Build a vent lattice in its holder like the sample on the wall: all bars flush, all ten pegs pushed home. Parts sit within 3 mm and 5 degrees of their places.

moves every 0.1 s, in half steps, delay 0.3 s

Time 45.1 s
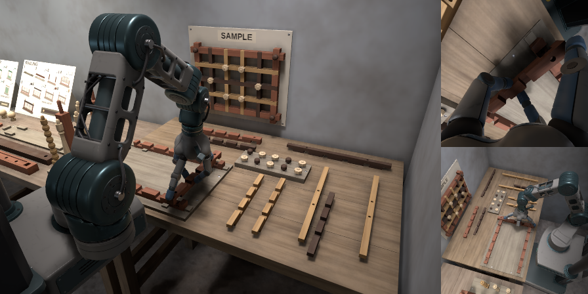C529 R477639451491599507412489547017t500483656i619500642m500518656r384500645e460528396

R500512500
R500510500
R504504499
R505502497
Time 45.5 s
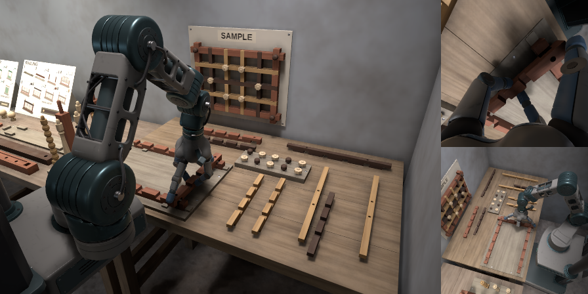C529 R477642451491599507412489547017t500483656i619500642m500518656r385500645e460529398

R505502495
R505502495m500457464r507500505
R507502496498500498500
R506504499497500497500
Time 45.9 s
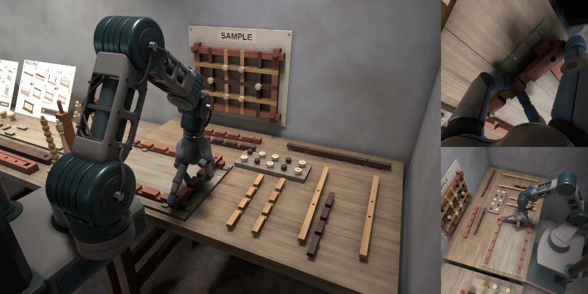C529 R478642451491599507412489546017t500483656i619500642m500518656r385500645e461529398

R504506499497500495500
R502508500496500493500
R500510500
R498510500499500496500
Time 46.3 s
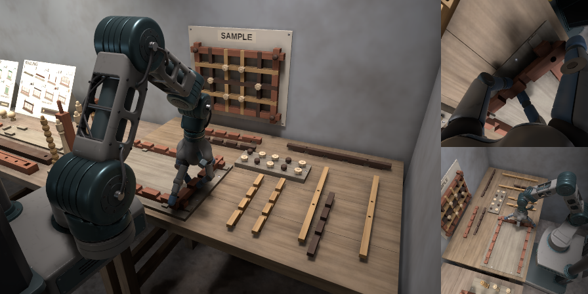C529 R478643450493600506412491547017t500483655i619500642m500519657r385500645e461530398

R498508500499500496500
R498506500
hold
hold
